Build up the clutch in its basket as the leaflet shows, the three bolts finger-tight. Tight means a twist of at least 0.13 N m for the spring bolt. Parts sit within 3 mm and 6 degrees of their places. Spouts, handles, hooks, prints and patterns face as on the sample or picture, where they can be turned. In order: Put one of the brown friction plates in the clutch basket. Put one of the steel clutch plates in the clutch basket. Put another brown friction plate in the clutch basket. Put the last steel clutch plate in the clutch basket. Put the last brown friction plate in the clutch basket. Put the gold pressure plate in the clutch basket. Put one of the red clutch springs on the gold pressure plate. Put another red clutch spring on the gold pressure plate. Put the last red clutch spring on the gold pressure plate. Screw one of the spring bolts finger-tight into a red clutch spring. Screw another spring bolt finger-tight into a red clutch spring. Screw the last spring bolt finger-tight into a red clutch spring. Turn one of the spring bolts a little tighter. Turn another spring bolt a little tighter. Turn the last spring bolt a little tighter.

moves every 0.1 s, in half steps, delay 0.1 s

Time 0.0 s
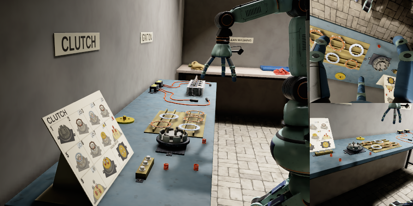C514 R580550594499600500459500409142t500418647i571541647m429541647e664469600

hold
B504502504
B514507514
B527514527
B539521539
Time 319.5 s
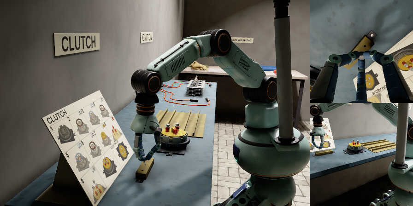C514 R496600486499600500400499499008t500487646i511507646m491505646e558509539

R512486526500462500500
R514486526500462500500
R514486526500464498500
R512486526500464498500
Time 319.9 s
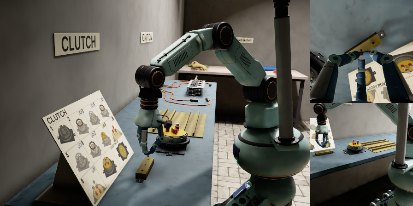C514 R499598491499600500403499474008t500487646i512506646m491505646e560504543

R512486526500464500500
R512484526500464500500m505495497
R514486526500464498500
R513486524500464498500
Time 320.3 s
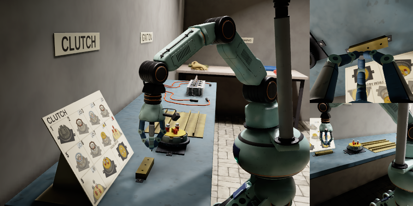C514 R502595497499600500414499449008t500487646i512506646m491505646e563499547

R513486524500464500500
R512486526500464500500
R512486526500464500500
R514486526502462499500
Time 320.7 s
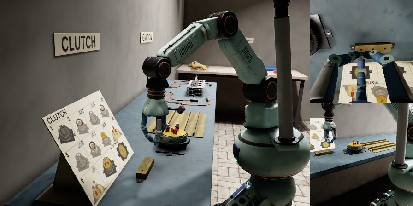C514 R505592502500600500431499427008t500487646i512506646m491505646e566494551

R514486526502464499500
R512486526500464500500
R512486526500464500500
R512486526500464498500
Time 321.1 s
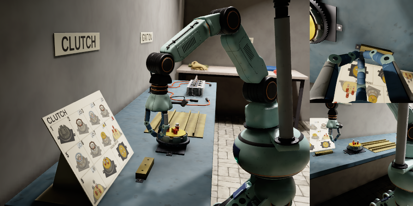C514 R508589509500600500458500409008t500487646i512506646m490505646e570489556

R512486526500464498500
R514488526500464500500
R514490526500464500500
R514488526500462500500
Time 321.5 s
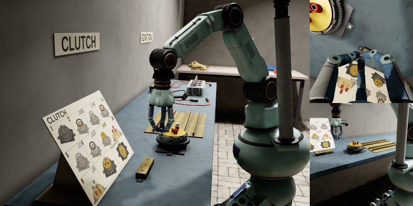C514 R511586514500600500481500402009t500487646i512506646m490505646e573486559

R514490528500464500500
R514492528500464498500
R514494528500464498500
R514494528500464500500
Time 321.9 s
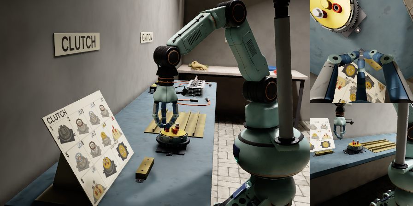C514 R514584520500600500509500400009t500487646i512506646m490505646e577483563

R514494528500464500500
R516496528502464500500
R516498528502464500500
R514498528500464500500
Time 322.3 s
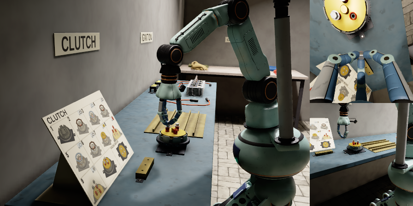C514 R517583526500600500536500407009t500487646i512506646m490505646e580480567

R514498528500462500500
R514500528500464498500
R516500528500464498500
R514500528500464500500t500507497i494494497m506496497
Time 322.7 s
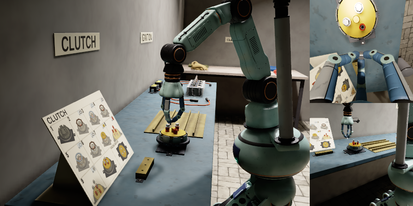C514 R521583533500600500563500423009t500487646i512506646m490505646e585477571

R514502528500464500500
R514502528500464500500
R516504528500462500500
R514508526500462500500
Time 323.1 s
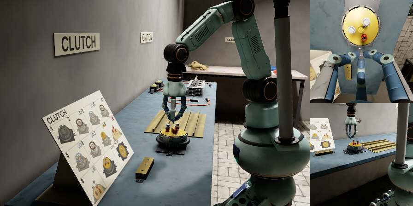C514 R524583538500600500580500440009t500487646i512506646m490505647e587476574

R513514524500466500500
R508524516502480500500
R506528510
R501518504500498500500
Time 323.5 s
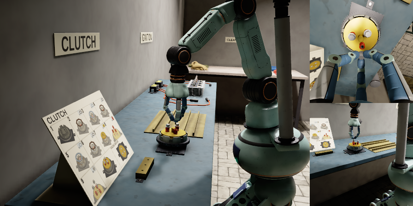C514 R526587543500600500592500460009t500487646i512506646m490505647e589475575

R500506502
hold
hold
R502506499
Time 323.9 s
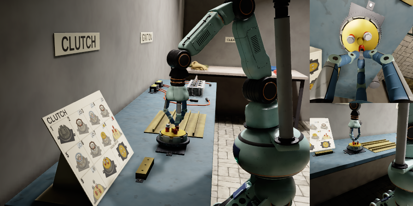C514 R526589544500600500592500461009t500487646i512506646m490505647e588476575

R502512499
R502514500500502500500i493496495m505496497
R500514500
R500514500
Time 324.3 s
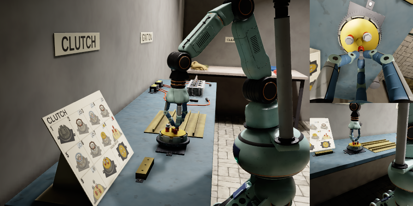C514 R527592544500600500592500460009t500487646i512506646m490505647e587476574

R500512500
hold
hold
R500502500500532498500
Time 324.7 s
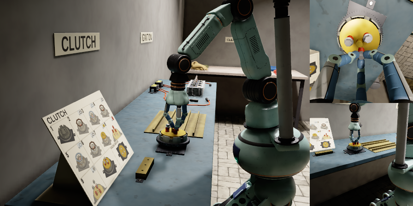C514 R527593544499600500592501460009t500487647i512506645m490505646e586476574

R500502500500568498500
R500502500500590500500
R500502500500602500500
R500502500502610500500
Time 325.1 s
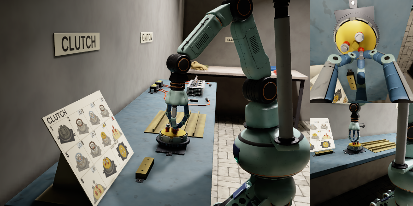C514 R526593544500600500560500420009t500487647i512506645m490505646e586477574

R500502500502612500500t500508496i494496497m505497498
R502502500500610500500
R501502502500610500500
R502502500500610498500
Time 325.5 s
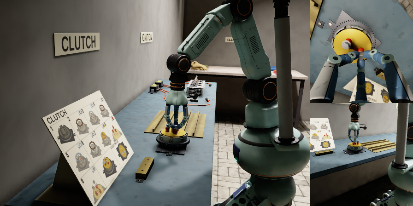C514 R526593544499600500470500405009t500487646i512506646m490505646e586477574

R502502500500608498500
R502502500500612500500
R502502500500612500500
R502502500500610500500
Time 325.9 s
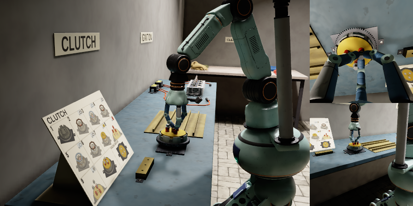C514 R526593544500600500409500458009t500487646i512506646m490505646e586476574

R502502499500610500500
R502502499500610500500
R502502499500610500500
R502502499500608500500
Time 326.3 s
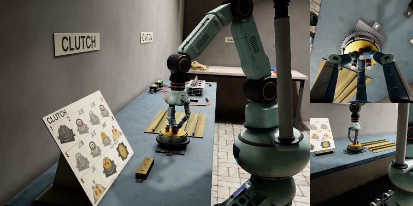C514 R527593544500600500408499538009t500487646i512506646m490505646e586476574

R502502499500610500500
R502502499500612500500
R500502498500610500500
R500502498500610500500
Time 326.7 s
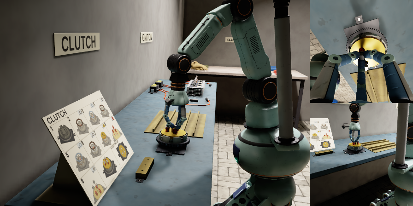C514 R527593544500600500457500590009t500487646i513506646m491506646e586476574

R500502498500608500500
R500502498500612502500
R500502498500610502500i492496497
R500502498500602500500
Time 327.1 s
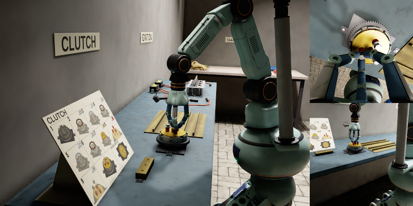C514 R527593544500600500546500589009t500487646i513506646m491506646e586476574

R500502500500586500500
R500502500500552500500
hold
hold
